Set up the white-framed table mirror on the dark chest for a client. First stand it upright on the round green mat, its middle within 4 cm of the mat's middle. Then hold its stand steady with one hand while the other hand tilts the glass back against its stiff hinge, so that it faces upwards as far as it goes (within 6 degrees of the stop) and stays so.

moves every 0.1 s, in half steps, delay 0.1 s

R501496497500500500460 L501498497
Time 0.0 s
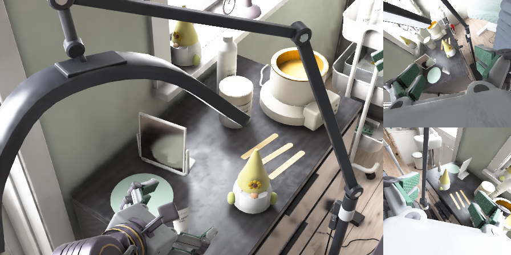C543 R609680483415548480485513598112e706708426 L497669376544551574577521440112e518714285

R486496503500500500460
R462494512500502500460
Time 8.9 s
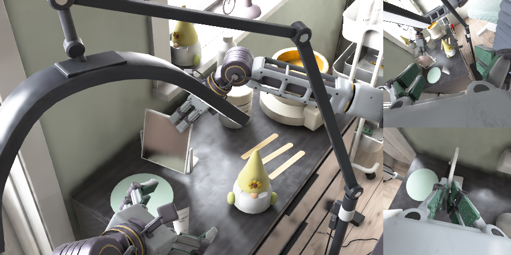C543 R490727498439579507543526586018e623695467 L497669376544551574577521440112e518714285

hold
hold
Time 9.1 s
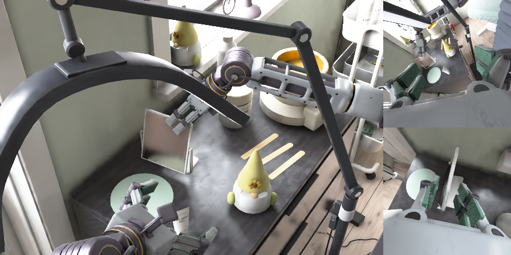C543 R490727498439579507543526586045e623695467 L496669376544551574577521440112e518714285

hold
R502506495498500501500
R505522490
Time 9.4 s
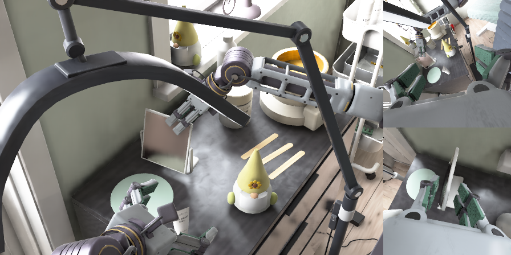C543 R490726498439579507543526586045e623695467 L497669375544551574577521440112e518714285

R505532485496500501500
R505532485
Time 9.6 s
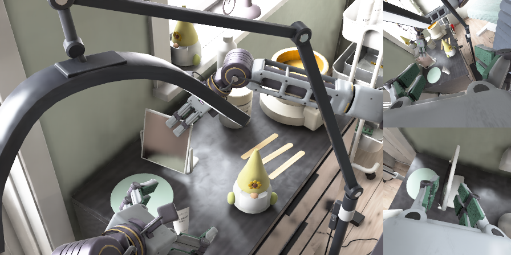C543 R490729497439579506543527586045e623696467 L497669375544551574577521440112e518714285

R504524488498498501500
hold
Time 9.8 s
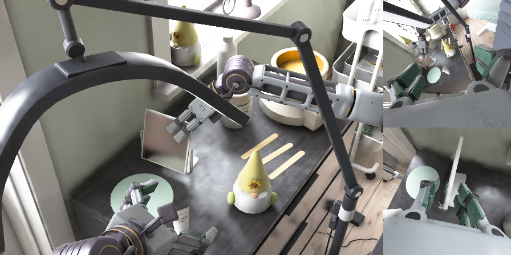C543 R491733495438579505543528586045e624698466 L497669376544551574577521440112e518714285

hold
hold
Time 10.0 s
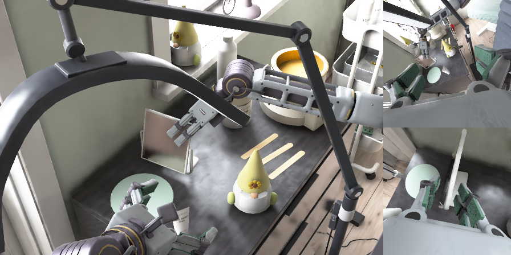C543 R491734495438579504542529586045e624698466 L497669376544551574577521440112e518714285

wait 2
R502494499
hold
